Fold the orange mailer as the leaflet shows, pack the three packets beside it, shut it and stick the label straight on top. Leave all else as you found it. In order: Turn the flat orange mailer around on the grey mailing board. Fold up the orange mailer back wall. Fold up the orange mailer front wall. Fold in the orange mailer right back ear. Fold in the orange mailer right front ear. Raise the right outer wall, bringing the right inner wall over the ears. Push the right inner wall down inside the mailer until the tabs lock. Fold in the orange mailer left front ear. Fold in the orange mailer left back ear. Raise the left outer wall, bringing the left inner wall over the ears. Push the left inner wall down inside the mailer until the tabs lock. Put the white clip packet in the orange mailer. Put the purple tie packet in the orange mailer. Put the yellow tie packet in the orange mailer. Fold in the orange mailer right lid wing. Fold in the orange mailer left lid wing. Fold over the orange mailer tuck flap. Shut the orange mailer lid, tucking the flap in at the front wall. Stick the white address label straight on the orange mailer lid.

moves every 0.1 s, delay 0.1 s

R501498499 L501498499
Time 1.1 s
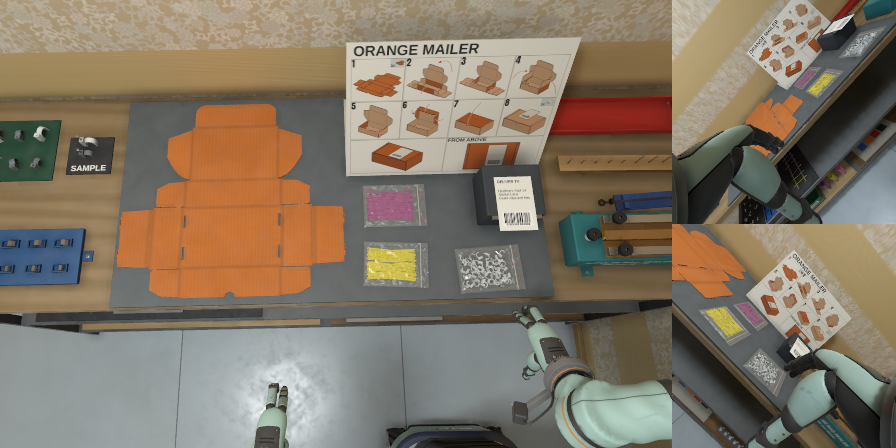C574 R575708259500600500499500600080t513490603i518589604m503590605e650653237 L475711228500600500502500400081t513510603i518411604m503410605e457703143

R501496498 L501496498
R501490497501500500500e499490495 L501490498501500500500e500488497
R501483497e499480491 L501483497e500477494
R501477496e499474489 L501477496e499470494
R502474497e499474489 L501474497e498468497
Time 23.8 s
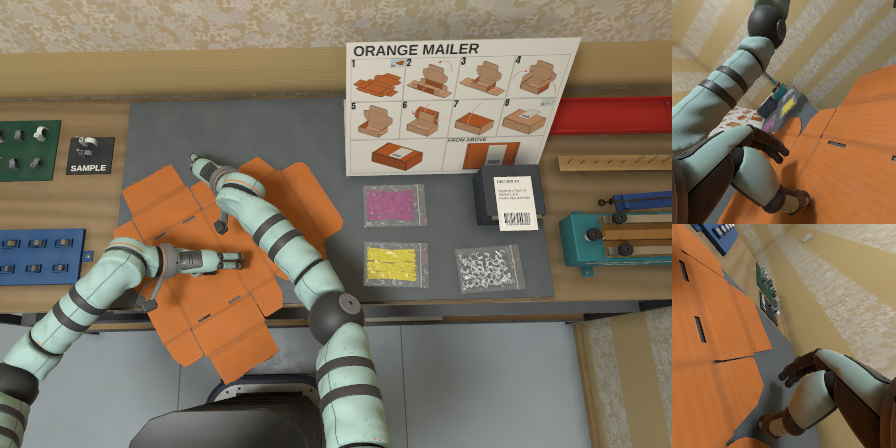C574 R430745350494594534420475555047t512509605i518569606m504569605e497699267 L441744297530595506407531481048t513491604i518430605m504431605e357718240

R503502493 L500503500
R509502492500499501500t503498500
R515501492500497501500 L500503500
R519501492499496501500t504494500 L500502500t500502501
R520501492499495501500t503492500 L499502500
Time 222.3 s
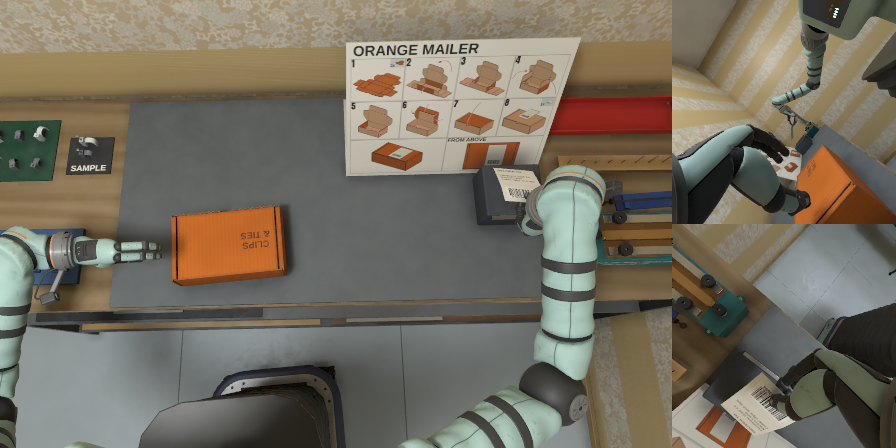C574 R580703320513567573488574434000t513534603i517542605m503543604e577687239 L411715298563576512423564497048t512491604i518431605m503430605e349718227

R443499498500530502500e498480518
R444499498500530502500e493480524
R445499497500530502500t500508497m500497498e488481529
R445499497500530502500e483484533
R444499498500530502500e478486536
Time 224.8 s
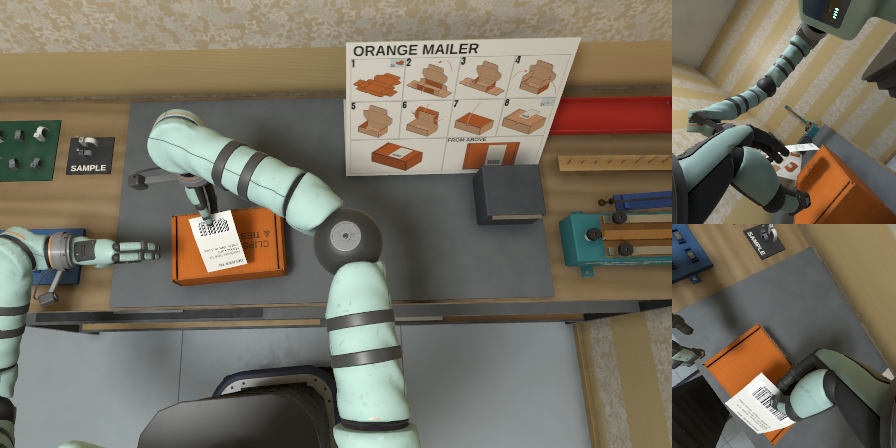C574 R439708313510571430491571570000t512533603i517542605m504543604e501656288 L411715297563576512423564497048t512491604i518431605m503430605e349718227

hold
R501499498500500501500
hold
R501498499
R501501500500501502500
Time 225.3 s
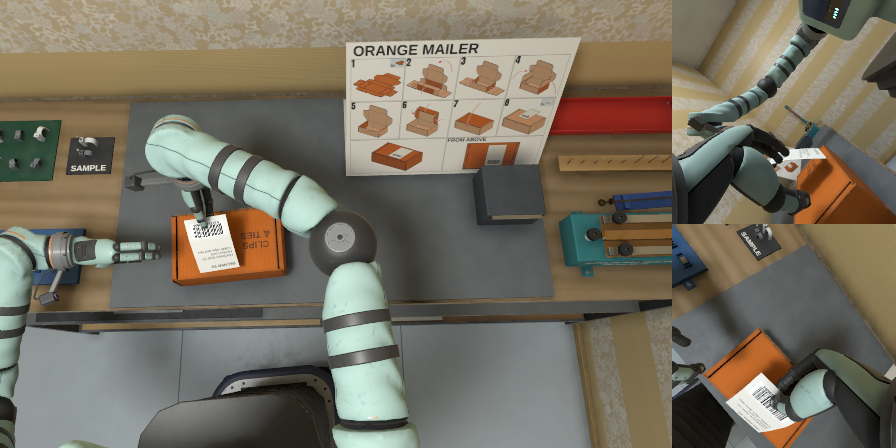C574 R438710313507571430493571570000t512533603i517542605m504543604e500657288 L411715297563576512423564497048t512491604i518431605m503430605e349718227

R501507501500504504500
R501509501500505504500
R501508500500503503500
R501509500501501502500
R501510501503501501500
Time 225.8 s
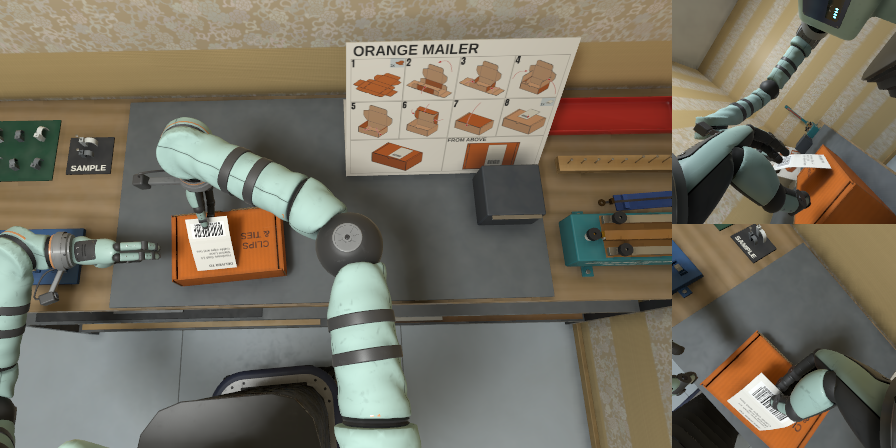C574 R437714314500571429493571571000t512533603i517542605m504543604e503660288 L411715298563576512423564497048t512491604i518431605m503430605e349718227

R501511502505500501500 L512502501501500500500
R501512503508500501500 L531508505503500499500
R501514503509500501500 L543512507505500498500
R502514503509500501500 L546512507505500498500
R501514503509500501500 L541510506503500499500e532512508
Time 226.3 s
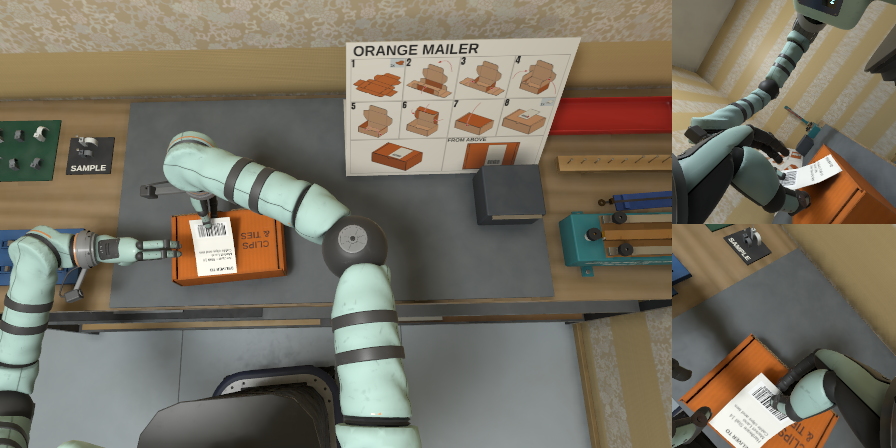C574 R437722316499578437492562578000t512533603i517542605m504543604e505663288 L422719300565575515425566500048t512491604i518431605m503430605e357722230

R500514504509500501500 L534508503
R500510502507500501500 L527508501
R500503500 L520509501
L513510500
L505510500
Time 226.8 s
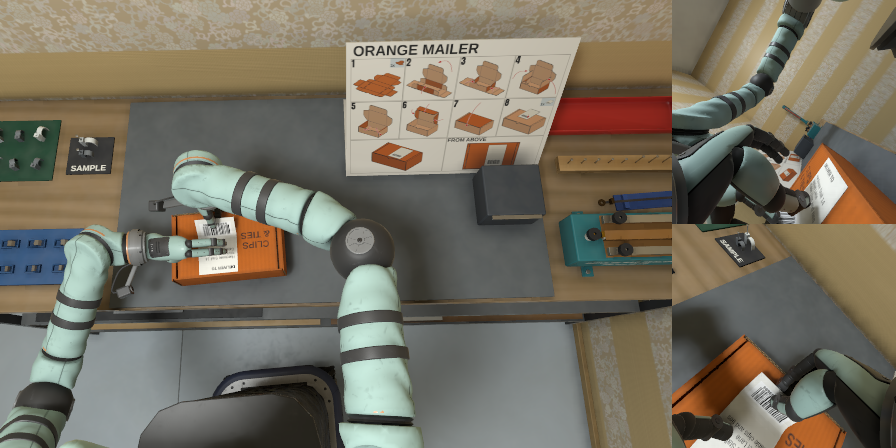C574 R437728318497585448491552585000t512533603i517542605m504543604e507666288 L440725302566574517425566502048t512491604i518431605m503430605e370727232

L501508499
hold
Lt502506501
Rt501507498m500497499 Lt502508501
Lt503509501
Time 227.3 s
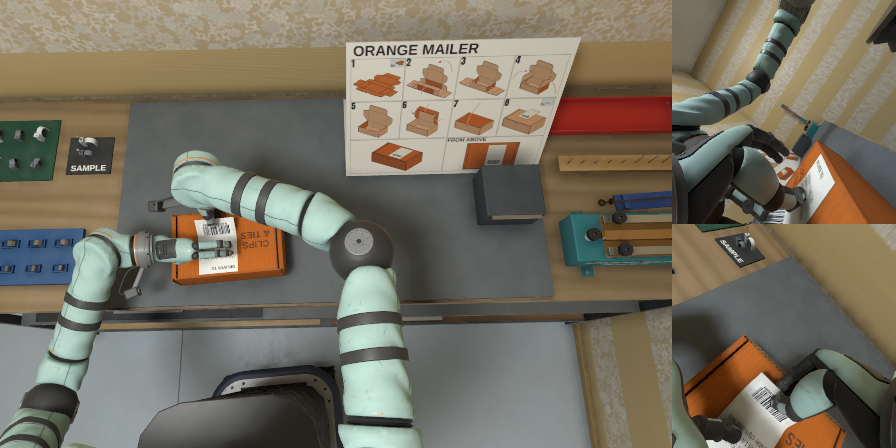C574 R437728318497585448491552585000t512533603i517542605m504543604e507667288 L441728302565574517425566502042t511485604i518431605m503430605e371727232

Lt503510501
Lt503512500
R502499500 Lt503513500
Lt504513500
Lt504514500
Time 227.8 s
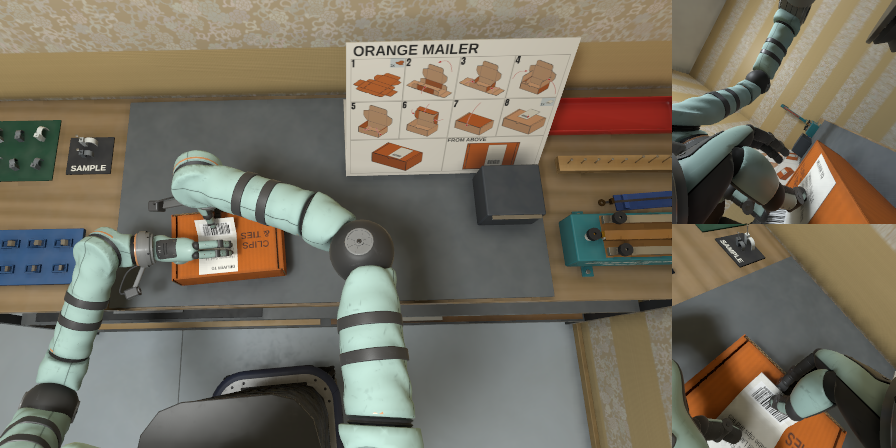C574 R437728318497585448491552585000t512533604i517542605m504543604e507667288 L441728302565574517425566502043t511486604i518431605m503430605e371727232

Lt504515500
Lt504516500
hold
Rt500506498i500497499m500498499 Lt505517500
Rt500502500i500499500m500499500 Lt505518500
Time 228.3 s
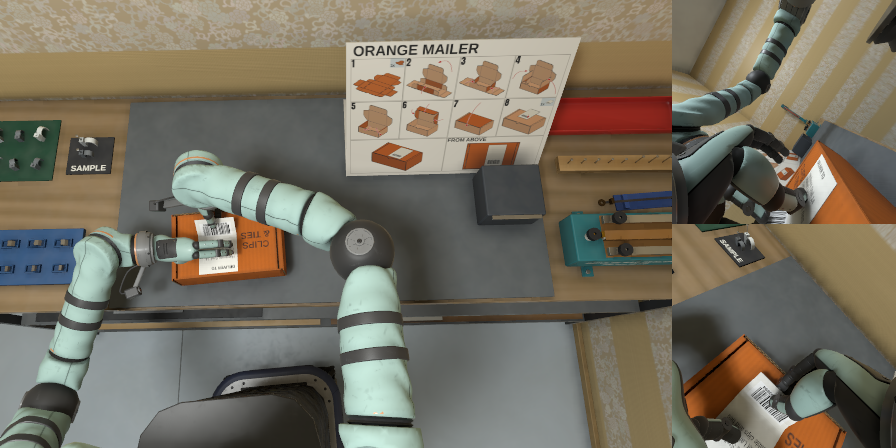C574 R437728318497585448491552585000t513533604i517542605m504543604e507667288 L441727302566574517425566502044t512487604i518431605m503430605e371727232

Rt500499500i500501500m500501500
Rt500499500i500501500m500501500 Lt505519500
Rt500498500i500502500m500502500 Lt506519499
Rt500497500i500503500m500503500 Lt506520499
Rt500494500i500508500m500507500
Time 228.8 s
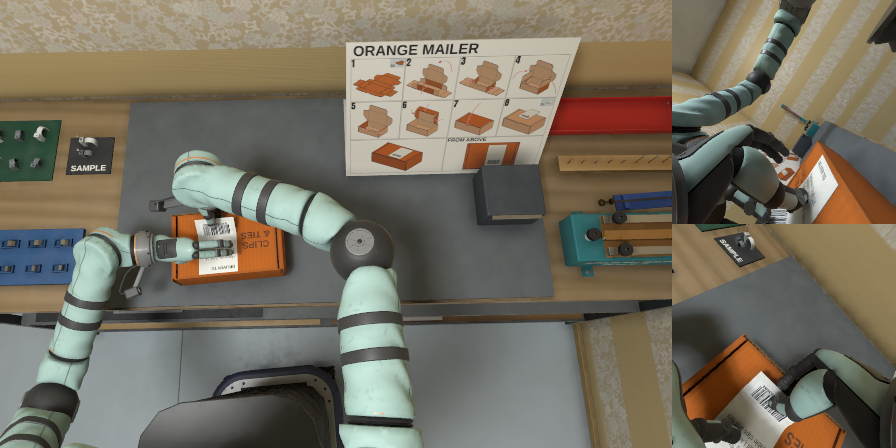C574 R437728318497585448491552585001t513531604i517544605m504545604e507667288 L441727302566574517425566502044t512488605i518431605m503430605e371727232

Rt500488500i500517499m500513500 Lt506520498
Rt500484501i500523499m500516501 Lt506521498
Ri500523498m500514501
Ri500519498 Lt508519498
Rt500497500i500515498 Lt510519498
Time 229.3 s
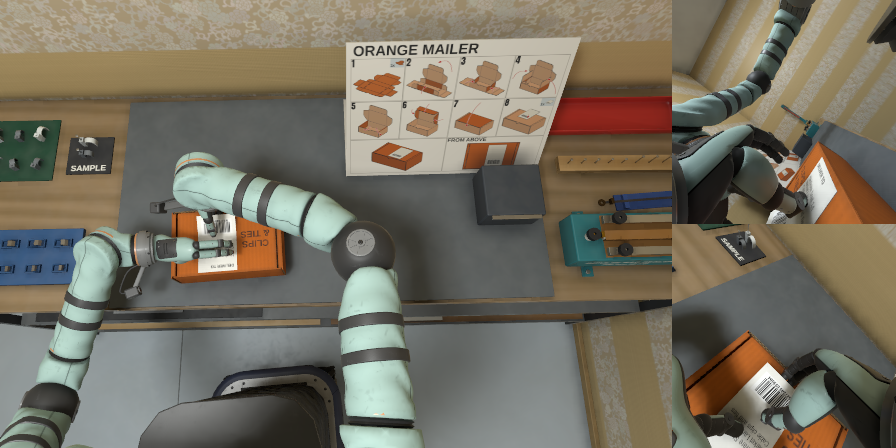C574 R437729317498585448491552585036t513515605i517564604m504563605e507667288 L441727302565574517425566502046t510490604i518431605m503430605e371727232

Ri500502501 Lt510519498
Ri500493503 Lt510519498
Ri501492503 Lt510518497
Ri501492501 Lt510519497
Ri500497500 Lt510517497
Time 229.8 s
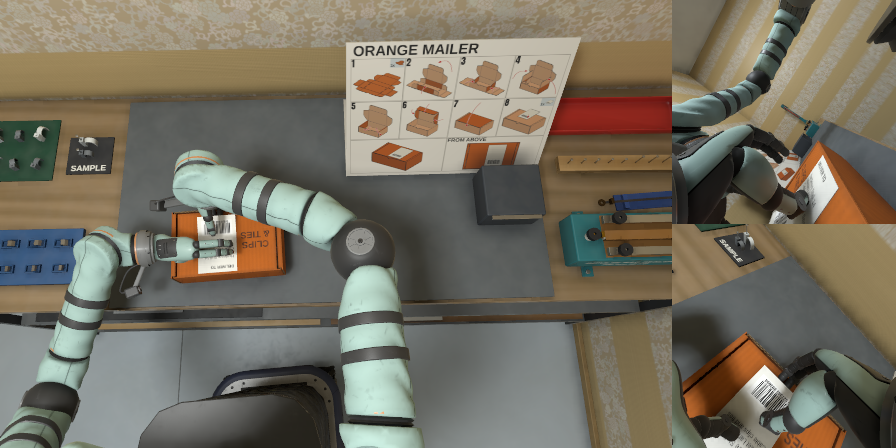C574 R437728318497585448491552585041t513513605i518567606m504566605e507667288 L441727303565574517425566502047t512490603i518431605m503430605e371727232

Lt508516498
Lt508515498
Lt510515498
Lt508517498
Lt505515499
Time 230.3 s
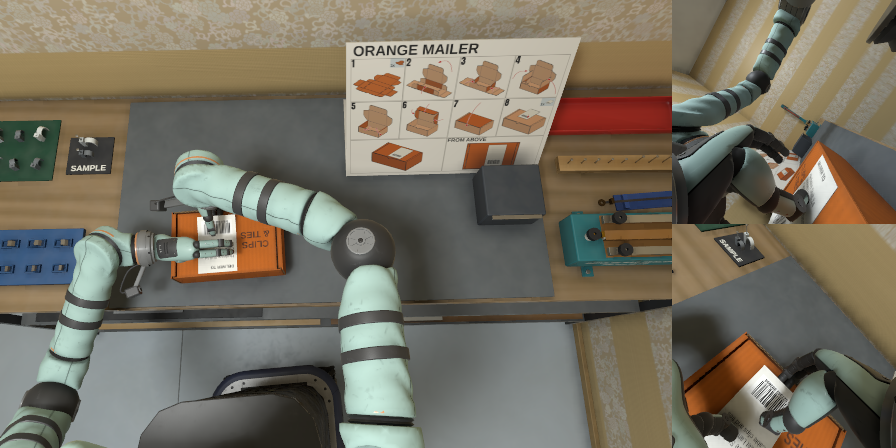C574 R437728318497585448491552585040t513513605i518565606m504566605e507667288 L441727303565574517425566502047t513490602i518431605m503430605e371727232

R499499498 Lt504514499
Lt503514499
R500498499 Lt502513499
Lt501514499
Lt502513499
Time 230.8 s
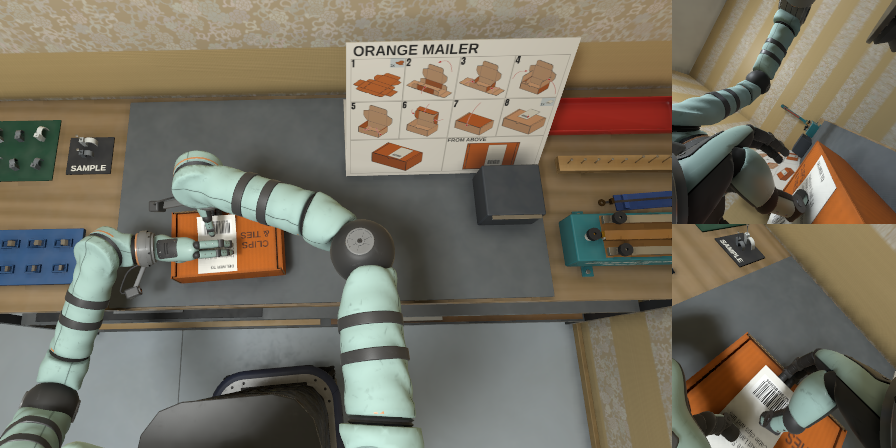C574 R437728318497585448491552585040t513513605i518565606m504566605e507667288 L441727302565574517425566502047t513490602i518431605m503430605e371727232

Lt501516499
Lt503515499
R500499503503500499500 Lt502514499
R500499509509498497500 Lt503513499
R500501511514497496500
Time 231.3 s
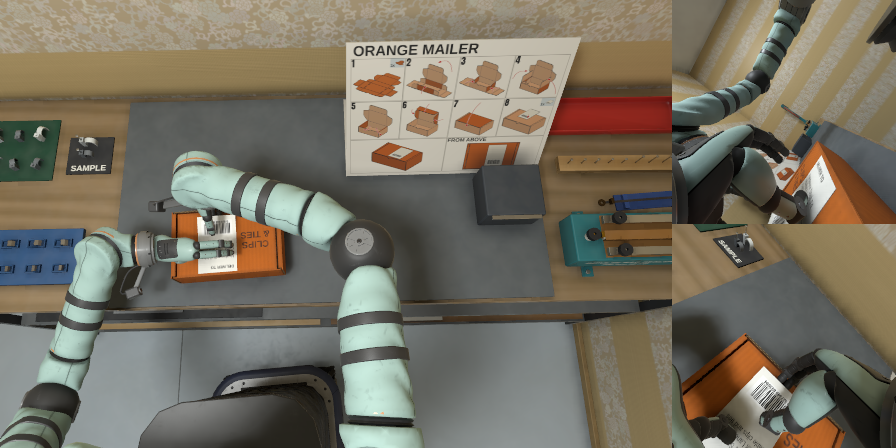C574 R437728319499587451492549587040t513513605i518565606m504566605e507666288 L441728302565574517425566502047t512491601i518431605m503430605e371727232

R500504508514498497500 Lt502513500
R500508504513499499500 Lt504513500
R500512500512499500500 Lt503513500
R500512499509499501500
R500506502
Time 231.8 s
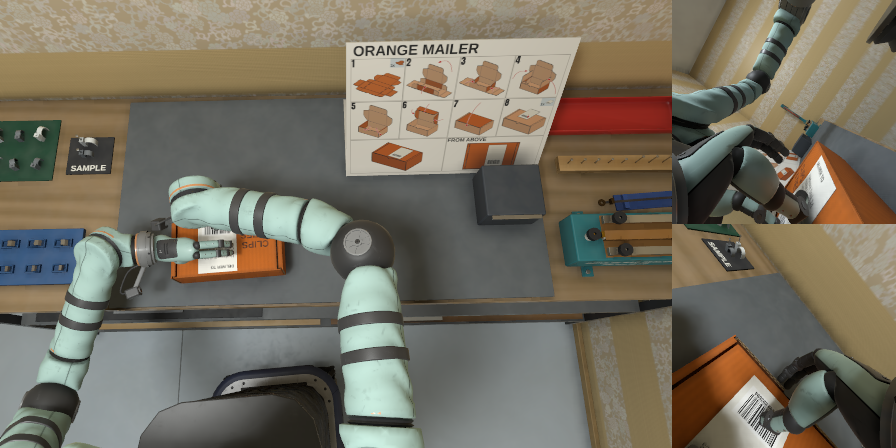C574 R437733323503596474490527596040t512513605i518565606m504566605e507667288 L441727302565574517425566502048t513491601i518431605m503430605e371727232

R500504505502500500500
R500504507
R500500507t501506500 L498497500
R501494505t501509500 L495485500
R500489502t501509499 L485476501
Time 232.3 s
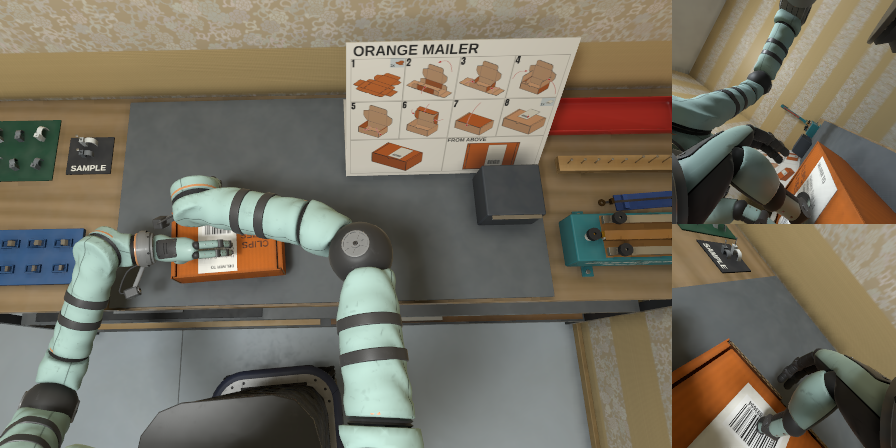C574 R437734326503597476490524596043t513510605i518565606m504566605e506668288 L441726302565574517425566502053t514496601i518431605m503430605e371727232

R500485500t500504500 L468474502t499497502
R508479500t499500500 L456475502t497491503
R525470501t499498500 L451477502t498490502
R541467500499501502500 L452478503t499492501e475484501
R549469496499502506500 L453479504t500496501
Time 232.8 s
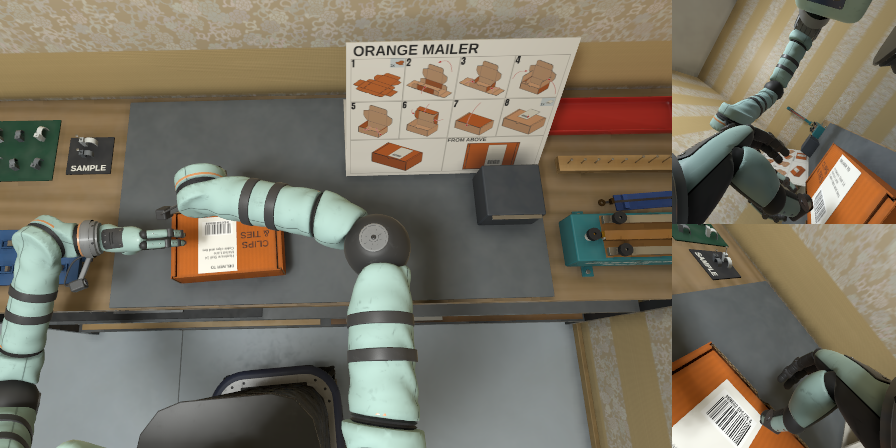C574 R444722328502597477490523597039t513514604i518565606m504566605e512662288 L419714304566574517425566502050t513494604i518431605m503430605e358720234

R552474491498502510500 L453479504
R553478487498503513500 L452479503
R554481485498504514500 L461482502
R554482484497504514500 L481490501
R554483483497504515500
